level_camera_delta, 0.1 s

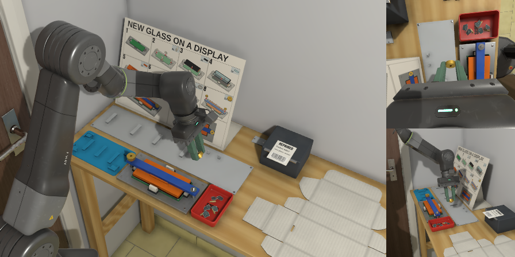R 35 970 907, 25 96 -14, -51 1 -86, 23. Camera 1051, 2 69 72, 100 -2 0

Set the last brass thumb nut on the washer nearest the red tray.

R495493481509500515477
